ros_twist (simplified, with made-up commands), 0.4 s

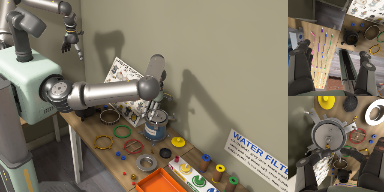R 554 -373 218, 3 0 -100, -98 -19 -3, 21, tips 0 -20 129, 23 103 129, 0 18 131, -23 103 129. L 477 237 349, 0 0 -100, 0 -100 0, 126, tips 0 76 145, 23 -74 147, 0 -74 147, -23 -74 147. Base. Camera -437 -1033 1201, 64 48 -60, 64 -76 7

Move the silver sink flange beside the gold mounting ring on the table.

right_twist: {linear: {x: -0.110, y: -0.189, z: -0.052}, angular: {x: 0.00, y: 0.03, z: -0.19}}
right_gripper: {position: 0.021}
right_thumb: {thumb_x: 0.000, thumb_y: 0.000, thumb_z: 0.000}
right_index: {index_x: 0.000, index_y: 0.000, index_z: 0.000}
right_middle: {middle_x: 0.000, middle_y: 0.000, middle_z: 0.000}
right_ring: {ring_x: 0.000, ring_y: 0.000, ring_z: 0.000}
left_twist: {linear: {x: -0.001, y: -0.001, z: 0.001}, angular: {x: 0.00, y: 0.00, z: 0.00}}
left_gripper: {position: 0.126}
left_thumb: {thumb_x: 0.000, thumb_y: 0.000, thumb_z: 0.000}
left_index: {index_x: 0.000, index_y: 0.000, index_z: 0.000}
left_middle: {middle_x: 0.000, middle_y: 0.000, middle_z: 0.000}
left_ring: {ring_x: 0.000, ring_y: 0.000, ring_z: 0.000}
cmd_vel: {linear: {x: 0.000, y: 0.000}, angular: {z: 0.000}}
